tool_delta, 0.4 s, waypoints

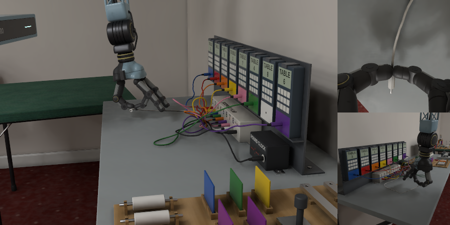R -130 372 1393, 13 99 -4, 95 -14 -27, 0, tips 0 -14 158, 30 108 169, 0 7 160, -30 109 169. Base. Camera 411, -1 27 96, 100 3 0

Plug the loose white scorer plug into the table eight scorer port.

R497504496500500497500t500509496i500491505m500486492r500492505 B500500500
